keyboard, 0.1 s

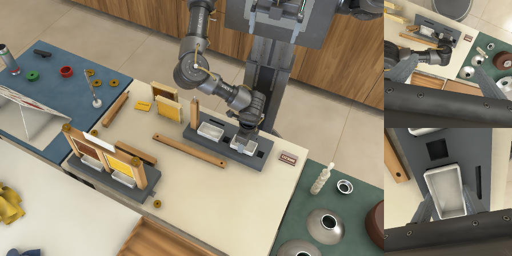R 198 1152 735, -1 100 1, 47 0 88, 55. L 224 631 779, 0 100 0, 93 0 -36, 110. Base. Camera 1210, -1 82 58, 100 1 0

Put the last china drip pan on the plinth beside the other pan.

R> f2 x6
